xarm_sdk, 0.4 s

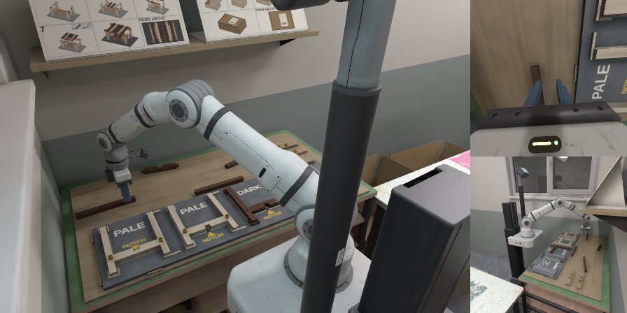R 657 321 62, 0 0 -100, -100 3 0, 30. Base. Camera -311 446 751, 74 -43 -51, -51 -86 -1
arm.set_servo_cartesian([657.4, 320.8, 62.3, -180.0, -0.2, -91.6])
arm.set_gripper_position(232)
base.move(0.0, 0.0, 0.0)

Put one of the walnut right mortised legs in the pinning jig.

arm.set_servo_cartesian([687.7, 366.9, 52.2, -179.7, 0.1, -91.6])
